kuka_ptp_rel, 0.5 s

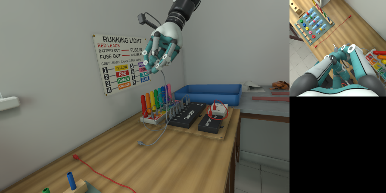R joints 2 5 124 49 42 61, 551 115 293, 32 50 -80, -3 -84 -54, 23, tips 0 31 92, 11 -1 142, 10 -6 122, 7 -15 110, -11 -2 144. Torso joints 659. Base. Camera 308 489 319, 59 -77 -24, -80 -58 -13

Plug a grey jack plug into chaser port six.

PTP_REL {A1 12.22, A2 1.28, A3 2.70, A4 -0.50, A5 -2.45, A6 -44.37}
GRIP(23.9)
